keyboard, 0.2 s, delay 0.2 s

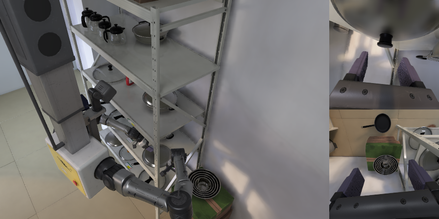R 83 1194 795, 0 100 0, -76 0 65, 94. L -72 1382 1158, 75 65 -14, 18 0 98, 64. Base. Camera 1484, 1 66 75, 100 -1 0

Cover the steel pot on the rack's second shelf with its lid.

L> d12 f15 s2 x40
